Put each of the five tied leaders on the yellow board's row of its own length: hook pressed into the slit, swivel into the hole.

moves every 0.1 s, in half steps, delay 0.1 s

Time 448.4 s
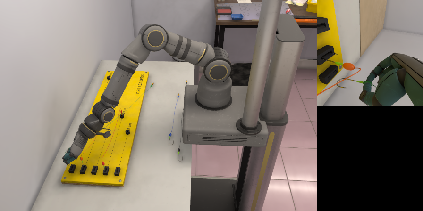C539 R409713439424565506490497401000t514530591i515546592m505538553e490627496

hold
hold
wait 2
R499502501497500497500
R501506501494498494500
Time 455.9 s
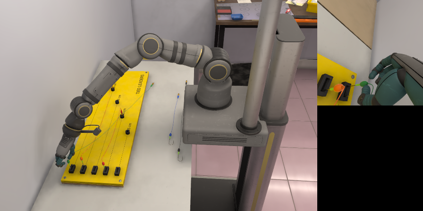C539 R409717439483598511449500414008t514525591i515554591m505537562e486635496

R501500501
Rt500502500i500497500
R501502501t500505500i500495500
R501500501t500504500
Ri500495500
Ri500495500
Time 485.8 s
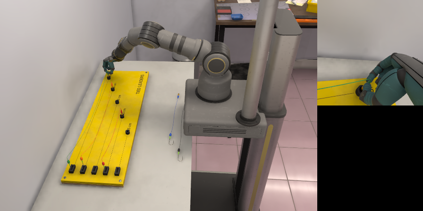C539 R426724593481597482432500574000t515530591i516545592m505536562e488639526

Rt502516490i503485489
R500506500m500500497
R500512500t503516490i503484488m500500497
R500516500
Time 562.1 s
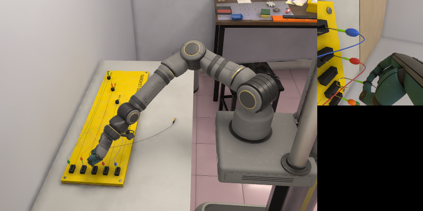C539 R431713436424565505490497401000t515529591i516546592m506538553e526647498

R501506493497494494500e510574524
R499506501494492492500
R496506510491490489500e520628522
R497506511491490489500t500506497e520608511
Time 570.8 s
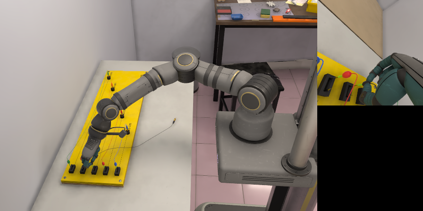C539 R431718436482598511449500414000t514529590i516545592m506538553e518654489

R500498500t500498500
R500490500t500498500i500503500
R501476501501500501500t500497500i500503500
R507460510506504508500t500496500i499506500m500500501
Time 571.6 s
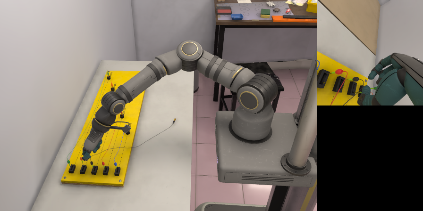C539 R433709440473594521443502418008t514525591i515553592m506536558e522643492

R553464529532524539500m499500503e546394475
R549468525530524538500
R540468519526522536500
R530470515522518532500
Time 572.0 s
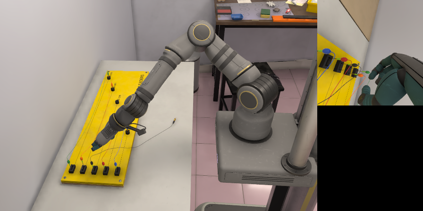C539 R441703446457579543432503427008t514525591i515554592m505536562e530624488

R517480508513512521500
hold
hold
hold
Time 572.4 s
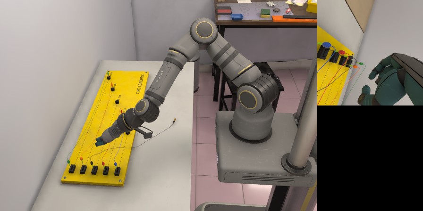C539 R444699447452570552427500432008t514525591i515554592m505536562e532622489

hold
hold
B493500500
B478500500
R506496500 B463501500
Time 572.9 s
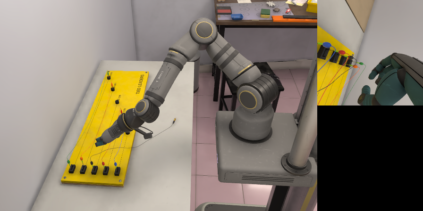C539 R444700447452571552427500432008t514525591i515554592m505536562e532622489

B456501500
B458501501
B468501501
B484500500
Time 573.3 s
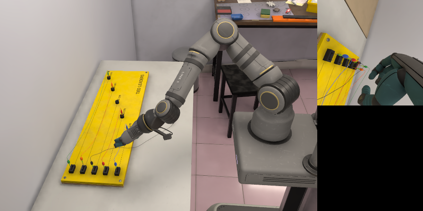C539 R463699445452570552427500432008t514525591i515554592m505536562e549622487

hold
hold
hold
hold
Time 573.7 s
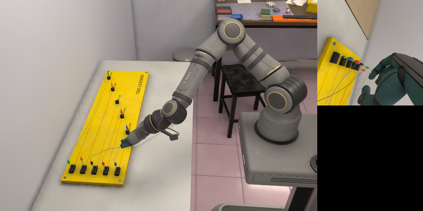C539 R466699445452571552427500432008t514525591i515554592m505536562e553622487

hold
hold
R510504515497506500500
R522510535493512502500
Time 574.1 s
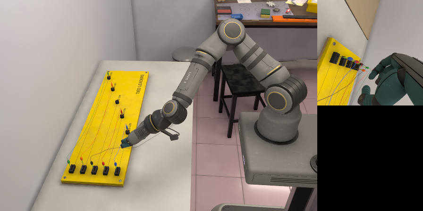C539 R466699445452570552427500432008t514525591i515554592m505536562e553622487

R544520567487524504500
R561528592482534505500
R569534613477542506500
R566538625475544506500
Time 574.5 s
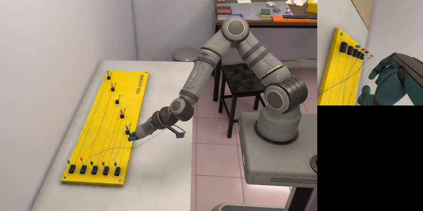C539 R474703456458574553418493444008t514525591i515554592m505536562e558623493

R559538632470548505500
R555536636466550501500
R559532637459552494500
R571528637452554490500
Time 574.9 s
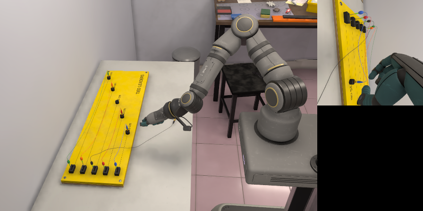C539 R485709478471582549406484471008t514525591i515554592m505536562e570627504

R586526633446554487500
R599524625443554484500
R601528614444552483500
R595534600449548484500
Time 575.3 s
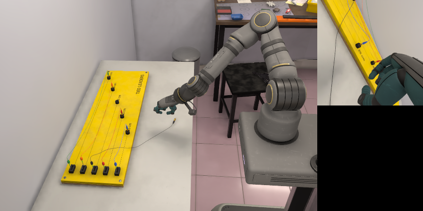C539 R500715500491596526401488507008t514525591i515554592m505536562e588626509

R571548576460538489500
R548562554472526492500
R525562529
R510552513493506496500
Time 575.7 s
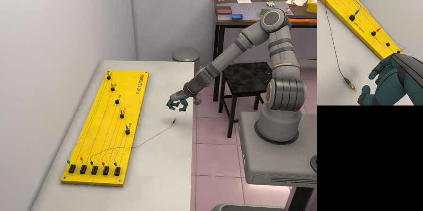C539 R512723512500600505404499529008t514525591i515554592m505536562e598625509

R503532503
hold
hold
hold
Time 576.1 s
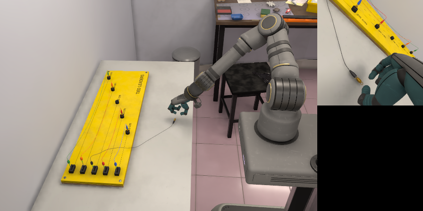C539 R513729513501600503405500530008t514525591i515554592m505536562e598630512

hold
R491510497500502500500
R483520492
R473530488501504501500
R470536485501504501500
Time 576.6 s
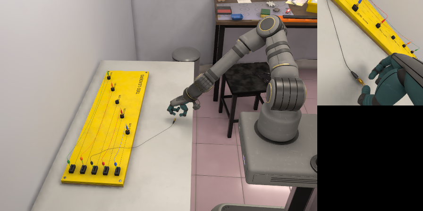C539 R512731512501600503405500531008t514525591i515554592m505536562e597632513

R474536489
R484534493
R491524497
R497516497
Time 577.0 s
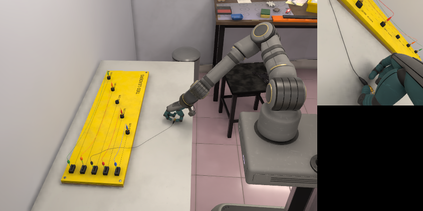C539 R508737511501600503406500533008t514525591i515554592m505536562e593640516

R499508499
R500506500
hold
Rt501500500
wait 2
Rt500504500i500496501
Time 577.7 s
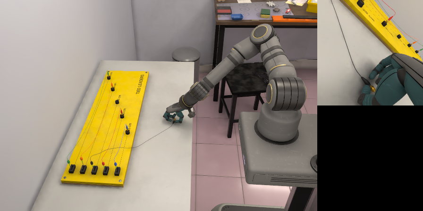C539 R507738510500600503405499533007t514525590i515554591m505536562e593642516

hold
Ri500496501
Rt500502500i500496501
Ri500496501
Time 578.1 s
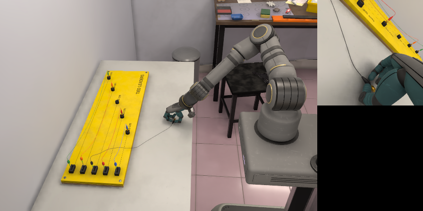C539 R507738510500600503405499533002t514528590i515550591m505536562e593642516

Rt500502500i500496501
Rt500503500i500496501
Rt500504500i500496500
Rt500500499i500499500
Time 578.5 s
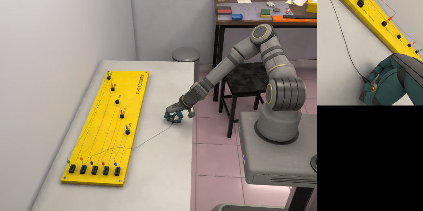C539 R507738510500600503405499533000t514530591i516546591m505536562e593642516

Rt501502498i501498498m500500498
R500504500m500500497
R500500500t501503499i501497499
R500492500i500497500m500500497
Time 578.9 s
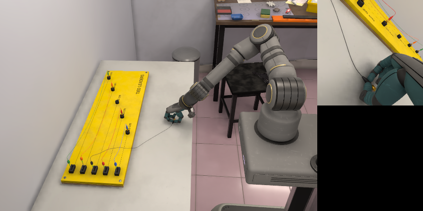C539 R507738510501600503406499533000t515530590i516546590m505536560e593642516

R501484499
R500474500t500503499m500500497
R500464500
R499456501499504501500
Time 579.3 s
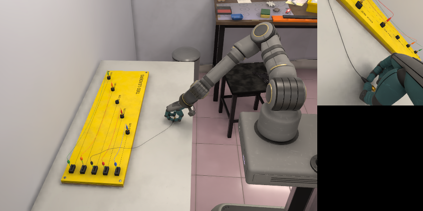C539 R508735510501600503406500533000t515531590i516545591m505536556e593640516

R497452503493508504500t501504499i501496498m500501498
R499436507486516509500
R497410511478526515500
R493390519469534520500
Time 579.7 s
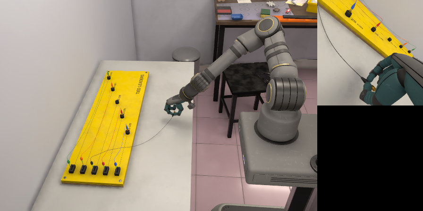C539 R507726511497600499408498538000t515531590i516545592m505537554e595634514

R485382527464540523500
R471394539461544526500
R454414550461546526500
R447438555464540523500
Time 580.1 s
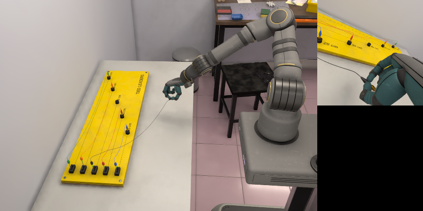C539 R504707515481596481420497560000t515531590i516545592m505537554e602623508

R451458548471532519500
R467476532482520513500
R482488516490512507500
Rt500503499i500497498
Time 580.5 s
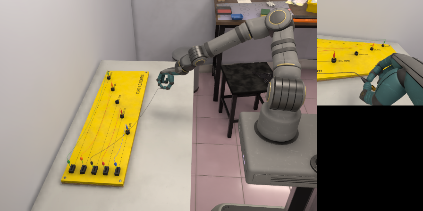C539 R496700522467590470432500573000t515531590i516545592m505537554e601624509

R497498503t500502499i500498499m500500501
Rm500500502
hold
Rm500500502
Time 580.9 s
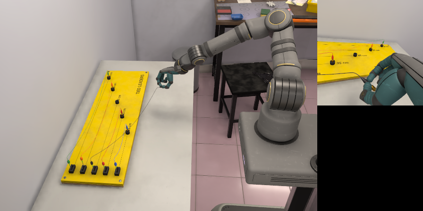C539 R496699523466589470433500574000t515531590i516545592m505537555e601625509

B504500500
B515500500
B530500500
B543499501
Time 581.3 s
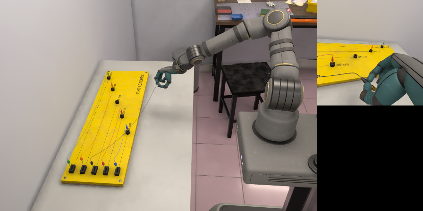C539 R492699523466589470433499574000t515531590i516545592m505537557e598625509

B552499501
B557500501
B558500501
B555499500
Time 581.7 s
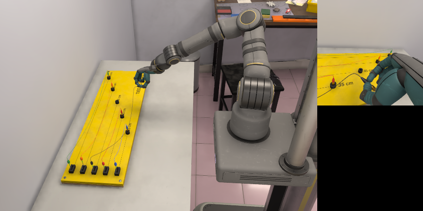C539 R468699525466589470433500574000t515531590i516545592m505537557e577625511

B547499500
B535500501
B521500501
hold
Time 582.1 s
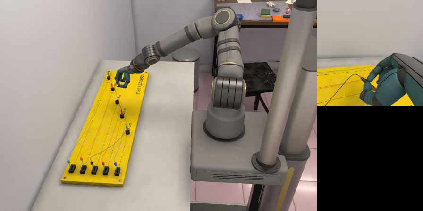C539 R449700527467589470433500574000t515531590i516545592m505537557e556625513

hold
hold
hold
hold
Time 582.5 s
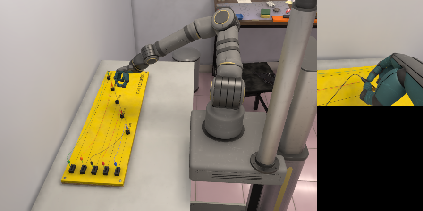C539 R450699527466589470433500574000t515531590i516545592m505537557e555625514

hold
hold
R507500510
R517500522
R533500543
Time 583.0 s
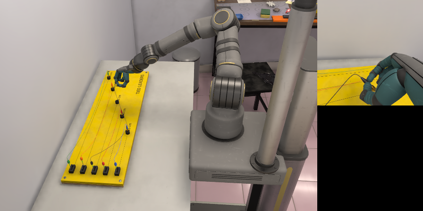C539 R450699528467589470433500574000t515531590i516545592m505537557e555625514

R544500556
R542500554
R533498546
R519500527
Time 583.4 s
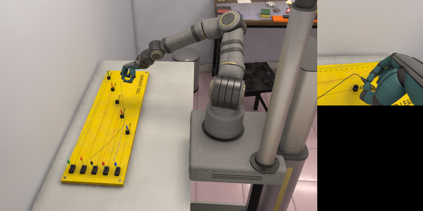C539 R457699536466589470433500574000t515531590i516545592m505537557e561628514

hold
R501500504
hold
hold
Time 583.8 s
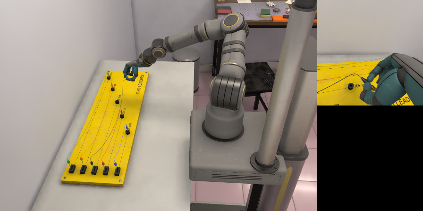C539 R459699539466589470433500574000t515531590i516545592m505537557e564630515

hold
hold
hold
hold
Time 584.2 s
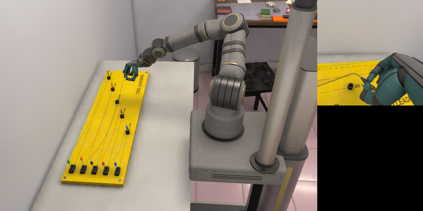C539 R459699539466589470433500574000t515531590i516545592m505537557e564630515

hold
hold
R487508499490500510500
R475518500479500522500
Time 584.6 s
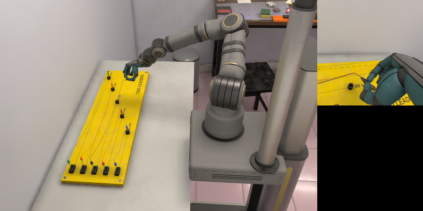C539 R458699539466589469433500574000t515531590i516545592m505537557e564630515

R459534502464500537500
R446546504456500549500
R439554503449500556500
R436558503446500559500i500497498
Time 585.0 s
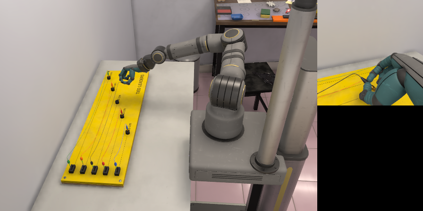C539 R451704539449572452432500573000t515531590i516545592m505537557e566647520

R443564501449500556500i501496497e468728461
R453572500454502550500t501503499m500500499e455672454
R470572499467502537500e458600465
R482566499479502524500i500496498m500500498e467546482
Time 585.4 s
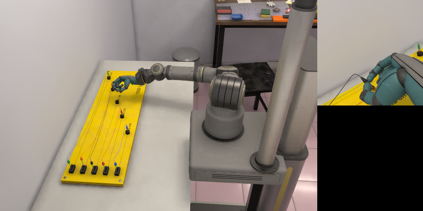C539 R441714538432536436432501573000t515531590i516545591m505537556e562685517

R492550500490502513500e479518493
R496536501e487506499
R499524499e492502500
R500516500e494500500
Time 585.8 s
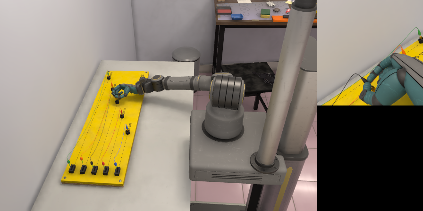C539 R440722538429526435432500574000t515531591i516545591m505537555e557691515

R500514500e496502499
R500512500e496500501
R501512501e496500501
R503510503e499498501
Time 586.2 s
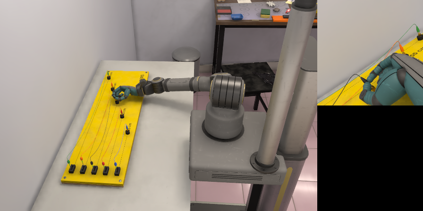C539 R440725539429526435432500574000t515531591i516545591m505537555e557691514

R506508506e497498503
R507506507e500494503
hold
hold
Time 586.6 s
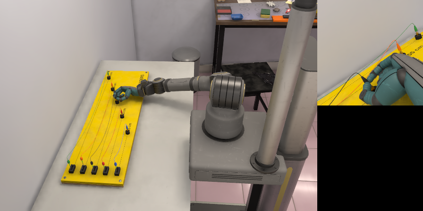C539 R441726539429526435432500574000t515531591i516545592m505537555e556690515

hold
hold
hold
Rt500502499i501497498
